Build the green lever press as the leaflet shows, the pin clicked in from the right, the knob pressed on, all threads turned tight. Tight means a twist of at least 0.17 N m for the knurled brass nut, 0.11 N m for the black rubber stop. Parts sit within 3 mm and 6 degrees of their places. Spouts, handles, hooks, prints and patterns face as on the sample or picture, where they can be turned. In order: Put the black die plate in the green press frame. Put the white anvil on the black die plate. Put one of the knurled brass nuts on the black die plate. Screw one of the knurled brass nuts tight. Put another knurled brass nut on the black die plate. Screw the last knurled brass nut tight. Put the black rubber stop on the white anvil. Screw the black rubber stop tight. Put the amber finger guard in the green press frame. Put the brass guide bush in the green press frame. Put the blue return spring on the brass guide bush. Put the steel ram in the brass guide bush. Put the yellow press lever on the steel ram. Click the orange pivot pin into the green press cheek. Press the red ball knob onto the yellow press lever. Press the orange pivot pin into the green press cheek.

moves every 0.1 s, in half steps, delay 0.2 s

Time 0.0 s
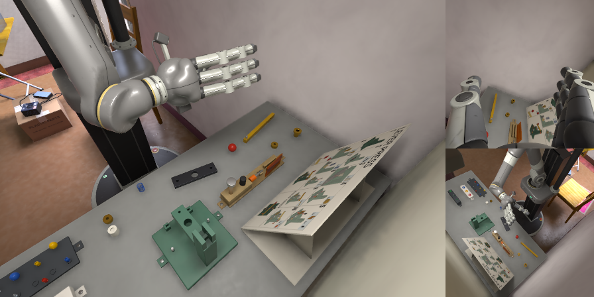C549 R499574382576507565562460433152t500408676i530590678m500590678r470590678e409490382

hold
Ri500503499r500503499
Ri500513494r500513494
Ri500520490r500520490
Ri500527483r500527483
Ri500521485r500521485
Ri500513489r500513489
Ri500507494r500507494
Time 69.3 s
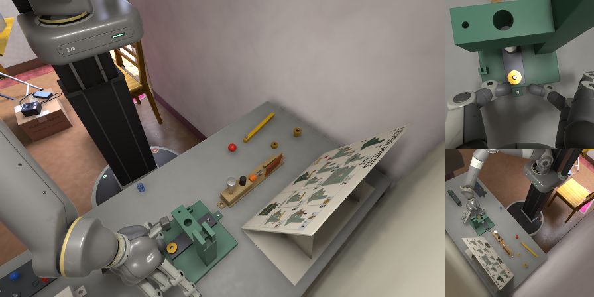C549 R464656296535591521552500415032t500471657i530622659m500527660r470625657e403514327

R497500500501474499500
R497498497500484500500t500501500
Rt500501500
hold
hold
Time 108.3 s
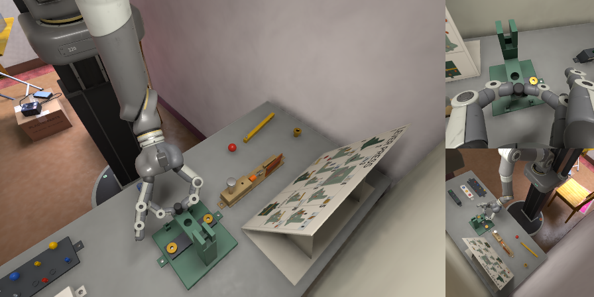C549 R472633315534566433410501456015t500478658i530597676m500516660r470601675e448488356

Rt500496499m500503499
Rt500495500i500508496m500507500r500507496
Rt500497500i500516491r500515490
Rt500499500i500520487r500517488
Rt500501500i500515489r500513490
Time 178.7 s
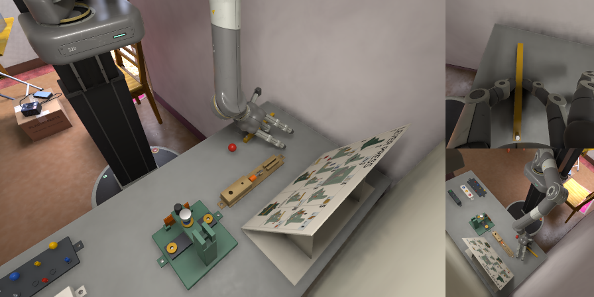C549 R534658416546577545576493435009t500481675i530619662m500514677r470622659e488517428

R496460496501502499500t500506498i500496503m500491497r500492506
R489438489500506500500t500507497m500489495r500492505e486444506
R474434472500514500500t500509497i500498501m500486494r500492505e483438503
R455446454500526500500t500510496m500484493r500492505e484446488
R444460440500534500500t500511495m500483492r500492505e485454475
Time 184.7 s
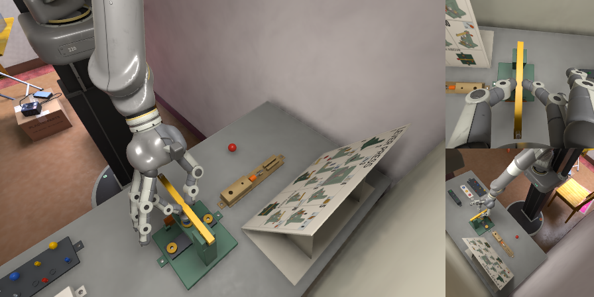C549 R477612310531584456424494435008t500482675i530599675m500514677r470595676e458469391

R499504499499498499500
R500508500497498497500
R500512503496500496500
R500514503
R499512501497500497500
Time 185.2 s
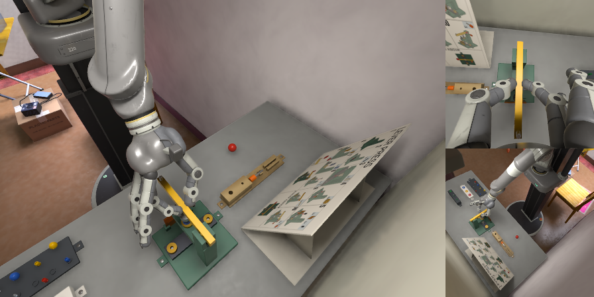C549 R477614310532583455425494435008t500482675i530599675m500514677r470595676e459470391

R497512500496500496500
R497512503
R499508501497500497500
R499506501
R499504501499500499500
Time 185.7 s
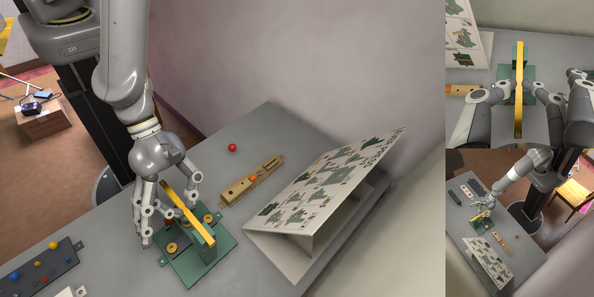C549 R477618310534581453424494435008t500482675i530599675m500514677r470595676e464476391

hold
hold
hold
hold
R500500500t500506498m500490496
Rt500499500m500499500
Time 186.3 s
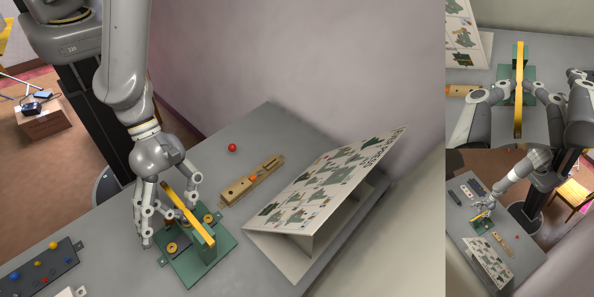C549 R476619310535580452424494435008t500482675i530599675m500514677r470595676e465477391

Rt500499500m500501500
Rt500498500m500503500
Rt500497500m500503500
Rt500492500i500507496m500509500r500509496
Rt500493500i500515491r500519490
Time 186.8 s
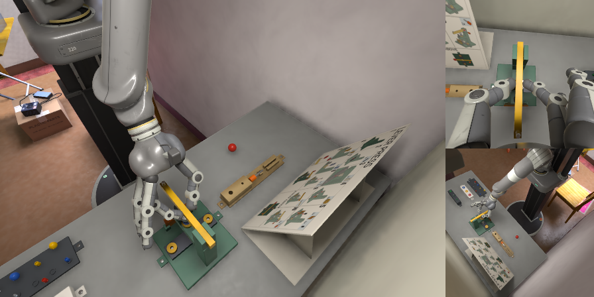C549 R477619310535580452424494435013t500480676i530599675m500516678r470595676e465477391

Ri500515490r500519489
Ri500513491m500503500r500514490
Ri500511492r500510492
Ri500509493r500509492
Ri500505495r500507494
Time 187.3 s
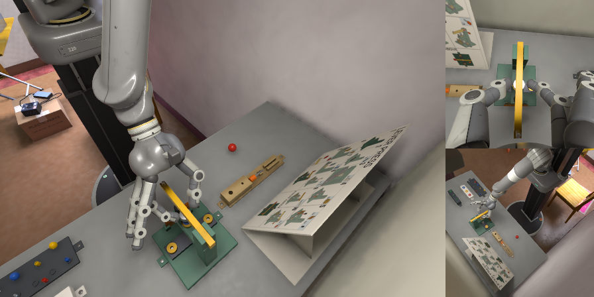C549 R477619310535580452424494435029t500473676i530617663m500525678r470616664e465477391

hold
Ri500502498
Rr500501499
R500492500
R500480500
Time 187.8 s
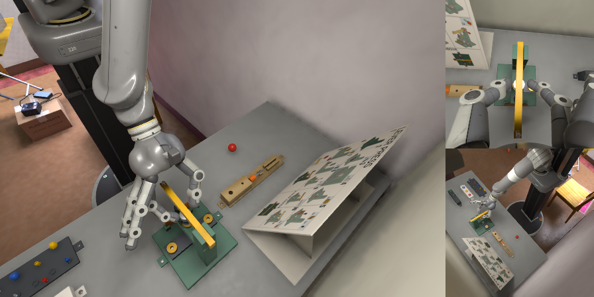C549 R477619310535580452424494435030t500472676i530624657m500525678r470624657e465477391

R504466504503504500500e482470519
R513458513507512501500e471454527
R522464521510522504500e464450526
R530480526514528505500e462458510
R534494531517532505500e466470498
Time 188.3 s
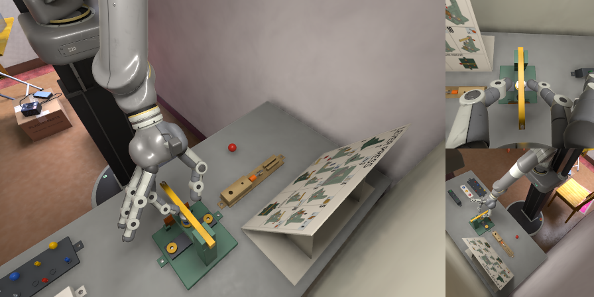C549 R478611312532582452420496440030t500472676i530625657m500525678r470624657e461471395

R534498531518532504500e472480489
R534498531518532504500
R534498531518532504500
R534502531518534504500
R534504531518534504500
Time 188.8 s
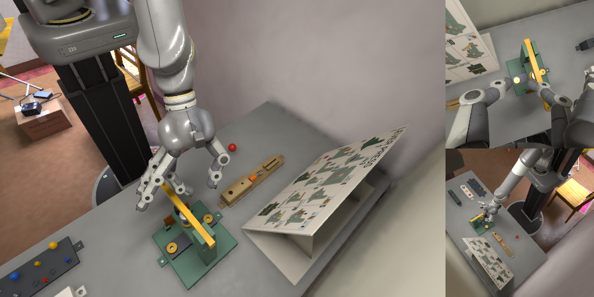C549 R487609321514590459406500467030t500472676i530625657m500525678r470624657e453463395

R534508531520532503500
R533512529520532500500
R533516529520532500500
R532518531518532498500
R533520532517532497500
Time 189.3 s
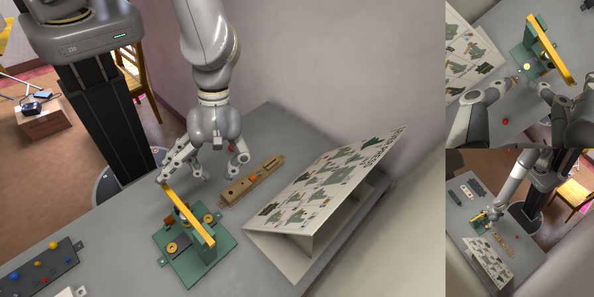C549 R496612329502596473400501498030t500472676i530625657m500525678r470624657e453465390

R532526531518532495500
R532530528520532494500
R532532528518532493500
R530534529517532491500e520528488
R529538531517532491500e524530495
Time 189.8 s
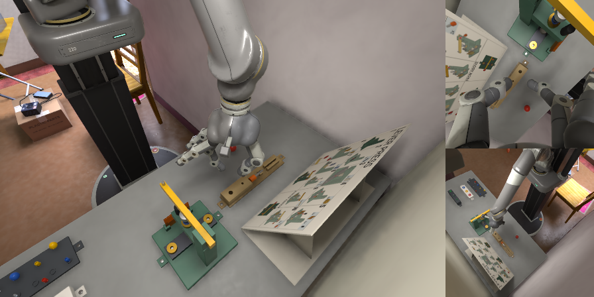C549 R505619338499600490405502530030t500472676i530625657m500525678r470624657e458472385

R529542531517532491500e522532491
R529542528515532490500e520532488
R530542529517532488500e517532488
R529542531517532488500e515532487
R527550529514528491500
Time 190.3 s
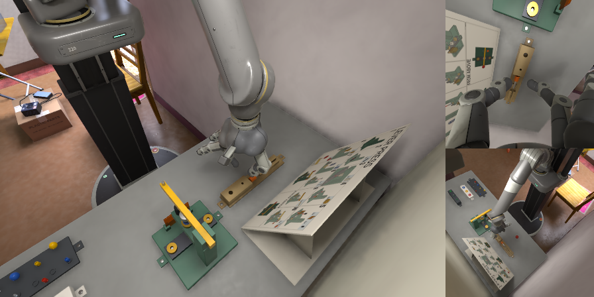C549 R514630347507600505419502559030t500472676i530625657m500525678r470624657e464481383

R524560527511524491500e518544481
R519558518507516493500e518544487
R509544508e513534490
R503526503501500499500e506520491
hold
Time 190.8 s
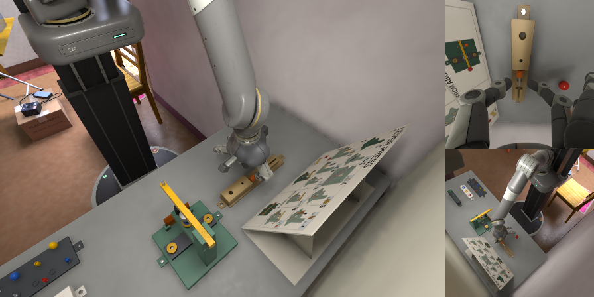C549 R521644354515598513434500575030t500472676i530625657m500525678r470624657e470492380

hold
hold
R499500501
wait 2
R501508501
R504520504
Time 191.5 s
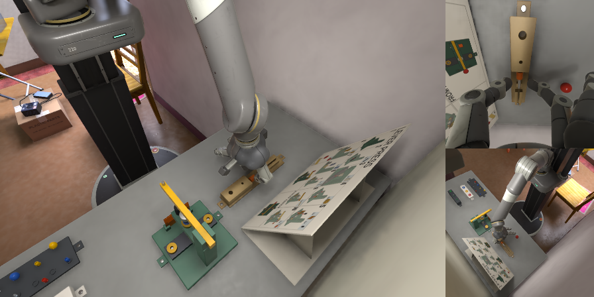C549 R521646354516598514434500575030t500472676i530625657m500525678r470624657e470495379

R504536507
R506544506
R503538503
R501524501
R501510501
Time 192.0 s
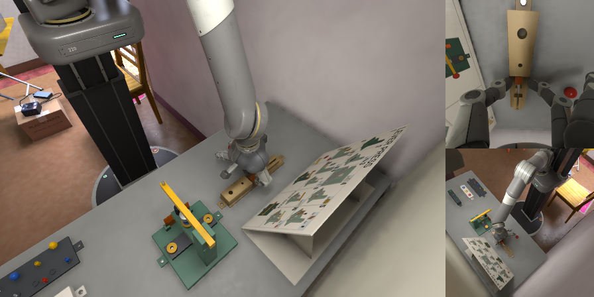C549 R522655356515598514434500575030t500472676i530625657m500525678r470624657e473502377

hold
hold
Rt500503501m500497501
Rt500504500
Rt500505500m500496500
Rt500505500m500495500
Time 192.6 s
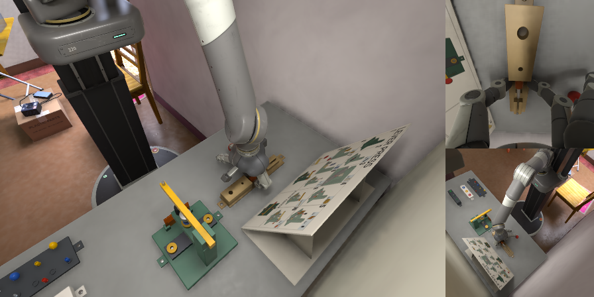C549 R522656356515598514434500575029t500473676i530625657m500525678r470624657e473503377

Rt500505500m500495500
Rt500499500m500495500
R499504499t500499500m500495500
Rm500495500
hold
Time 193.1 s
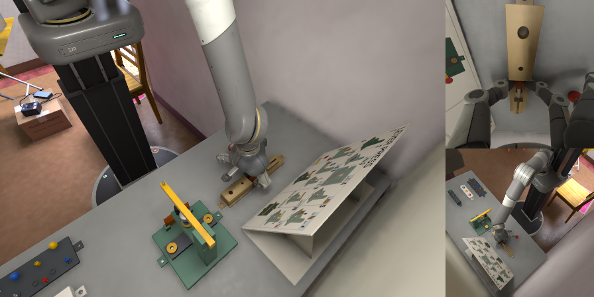C549 R522656356516598514434500575019t500477676i530625657m500520678r470624657e473503377

Rm500495500
hold
Rm500495500
hold
Rt500502500m500499500
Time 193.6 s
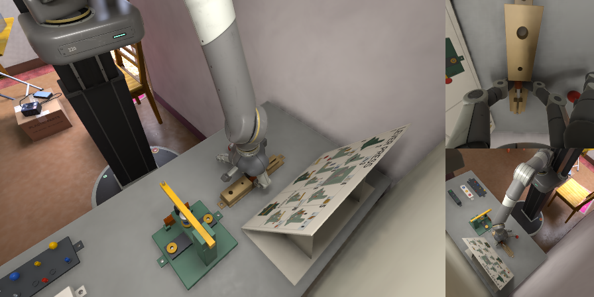C549 R522656356515598514434500575016t500476676i530625657m500515678r470624657e473503377

Rt500507498i500497502m500492497r500498502
Rt500512496i500493506m500484493r500495505
R500502500t500515494i500492506m500479490r500493506
R500488500i500492506r500492506
R499472499t500515494i500492506m500481491r500492506
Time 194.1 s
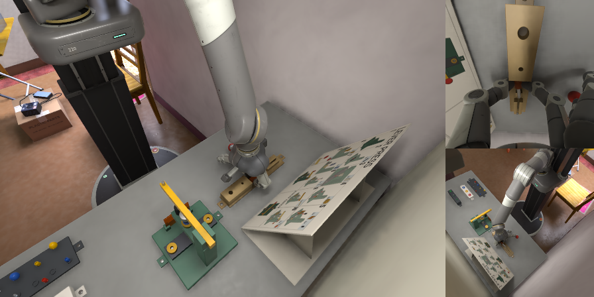C549 R522657356516598514434500575012t500478676i530620661m500513677r470622659e473503377

R494446492i500492505r500492506
R487430482t500510496i500492505m500487495r500492505
R474424461501500501500t500509497i500492505m500489496r500492505
R461426443503502503500t500510497i500492505m500487495r500492505
R455426431503500503500t500512496i500492504m500484493r500492505
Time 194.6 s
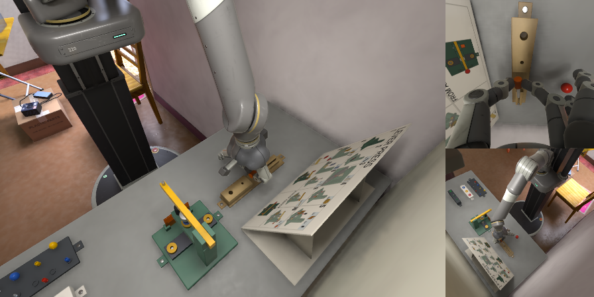C549 R520644353516598514434500575011t500478676i530608669m500513677r470608669e470495379

R454428430504500504500t500513495i500492504m500482492r500492504e459460477
R454428430504500504500t500514495i500493503m500480491r500495502
R455428431r500497501
R454432430503500503500r500496501
R452438426504500504500i500499501
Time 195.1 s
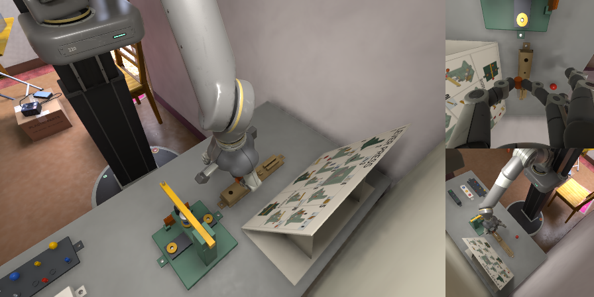C549 R508624334514598516434497575010t500479676i530596675m500513677r470598675e460482374

R449448420504500504500
R445456416503500503500
R442468413503500503500
R441478412504500504500
R442490410506500503500t500512496m500483493
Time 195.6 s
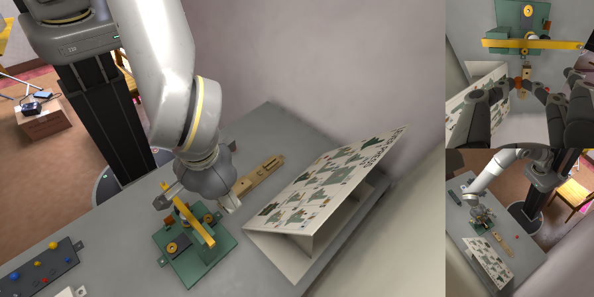C549 R492608310511598519434492575010t500479676i530595676m500513677r470594676e449479366

R441496409503500503500t500507498i500499500m500489496r500500501
R438502409503500503500t500506498m500491497
R444508415503500503500e471552441
R464536440503500503500i500501500
R485562472
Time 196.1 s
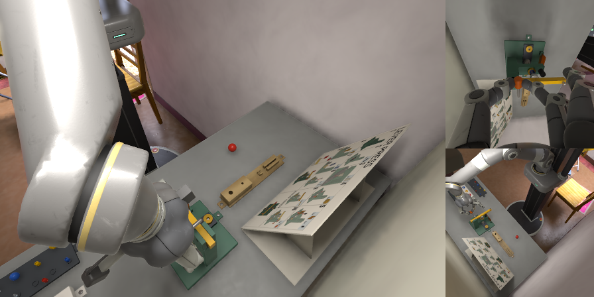C549 R477607288508597523434488574011t500479676i530593676m500513678r470594677e444487354

R500560494t500508497m500488495r500500499
R504538501t500509497m500486494
R501516501t500511496m500484493
Rt500506498i500499500m500491496
R501500501
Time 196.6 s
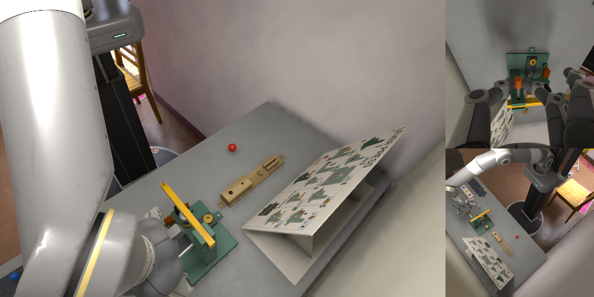C549 R474619282507597524434486574011t500479676i530595676m500513678r470594676e443500345

hold
Ri500501500
hold
hold
R503498506501506499500t500510496i500502499m500485493r500503499
R503498508501510499500t500514495m500480491
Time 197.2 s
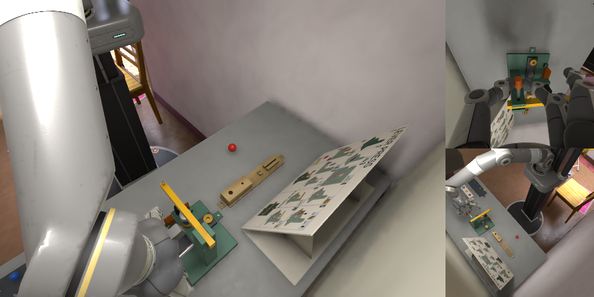C549 R474619282507597524435486574011t500479676i530595676m500513678r470594676e443500345

R503498508501508499500i500501500m500479491r500501500
R503500506i500499500r500499501
R504500504
R504500504
R507498504
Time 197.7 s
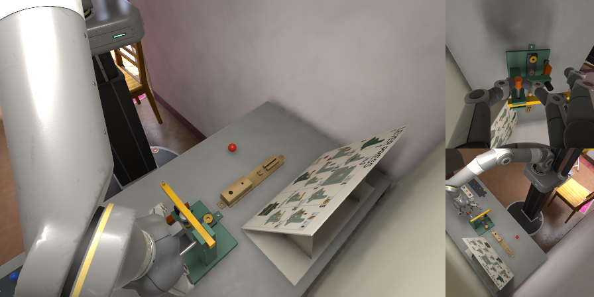C549 R475619284509597524439486578010t500479676i530595676m500513678r470596676e443499346

R507498507
R507500507
R507500507
R509500508
R507500507
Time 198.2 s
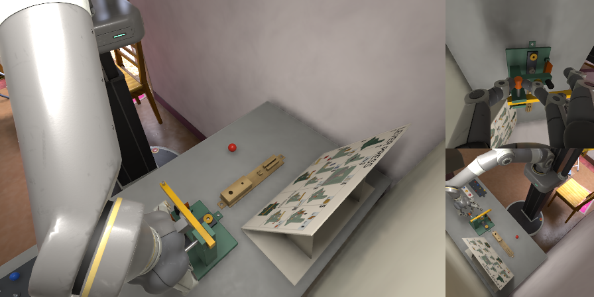C549 R477619286509597524438486578010t500479676i530595676m500513678r470595676e444498347

R504500504
hold
hold
R504500504
R510500510
R514500511
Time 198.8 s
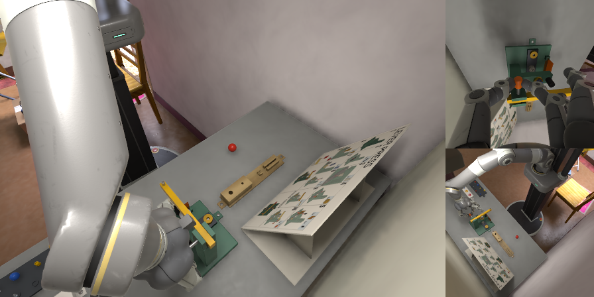C549 R478619287509597524438486578010t500479676i530595676m500513678r470595676e444498348

R516498512
R516500512
R519500515t500517493m500475487
R517500517t500520491m500471484
R517500517t500523489m500467481
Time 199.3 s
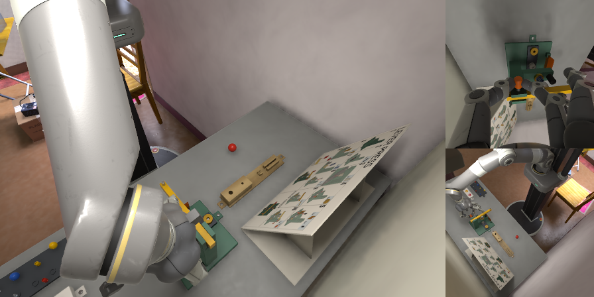C549 R481619289509597524438486578010t500479676i530595676m500513678r470595676e446497350

R519498515t500525488m500463478
R519498515t500528486m500460475r500499500
R523498519t500529485m500458473
R527498524
R530498526
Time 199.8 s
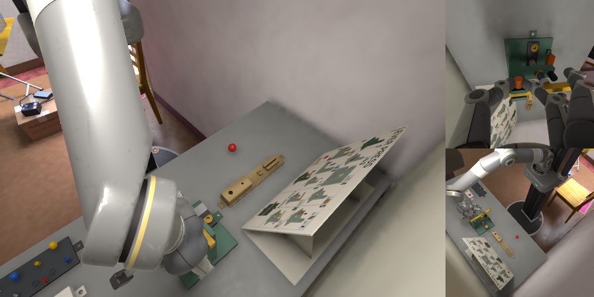C549 R483619291508597524439486578009t500480675i530595676m500512677r470595676e448496351

R532498528
hold
R533498526
hold
hold
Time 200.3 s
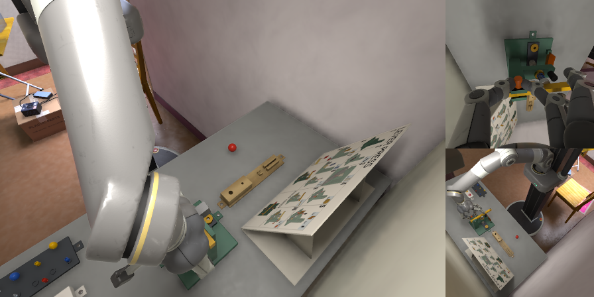C549 R483619291508597523439487578009t500480675i530595676m500512677r470594676e448495352

R527498524
R522498518
R514498511
R509498506
R504498501
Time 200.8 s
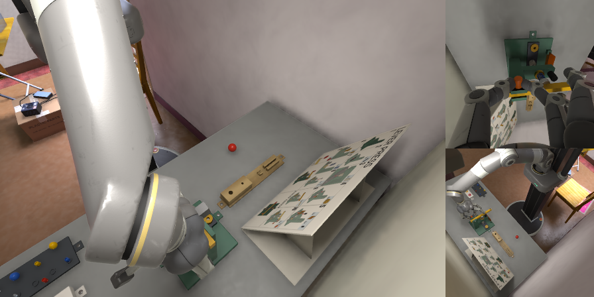C549 R483619291508597523439486578009t500480675i530595676m500512677r470594676e448496352

R499498499
R497498497
R497498497
Rt500524489i500498501m500464479r500499501
Rt500523489m500465480
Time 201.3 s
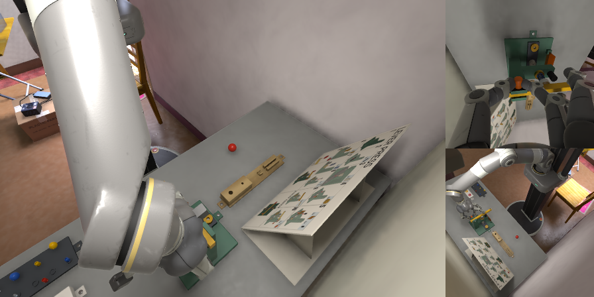C549 R483619291509597525438486577009t500480675i530595676m500512677r470594676e447497350

Rt500526488i500499501m500462477
Rt500529486m500458473r500500499
Rr500501499
R497498497
R499498499
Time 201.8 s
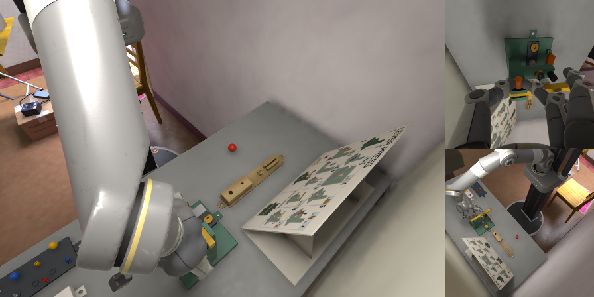C549 R483619291509596525438486577009t500480675i530594677m500512677r470593677e447497350

R500498500
R503498503
hold
Rt500526488m500462477
Rt500529485m500458473
hold
Rt500522490m500467481
Rt500508497m500488495
Rt500499500m500501500
R504500501t500498500m500502500
Rt500497500m500503500
Rt500496500m500503500
Rt500492500i500515492m500511500r500514493
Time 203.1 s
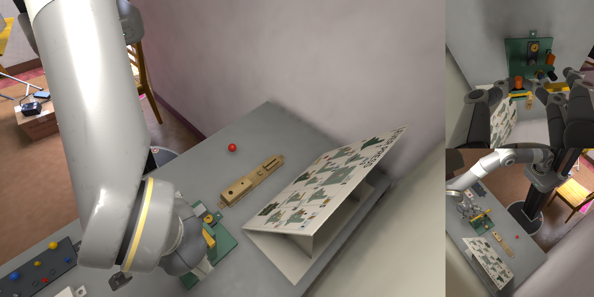C549 R483619291509597524438486578013t500478676i530594677m500515678r470594676e447496350

R499500501t500495500i500520488m500512500r500517491
Rt500498500i500520487m500513500r500520488
Ri500515489m500507500r500517488
Ri500510493m500500501r500513491
Rr500508494
